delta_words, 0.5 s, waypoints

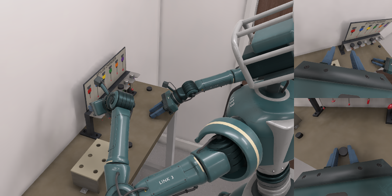R 33 966 1218, -79 60 -8, -10 0 99, 29. L -171 722 954, -47 57 67, 82 0 58, 48. Base. Camera 982, 0 59 81, 100 -1 0

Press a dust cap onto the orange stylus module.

R left 3 up 26 away 3 cw 1 close 29 L right 0 B500500500
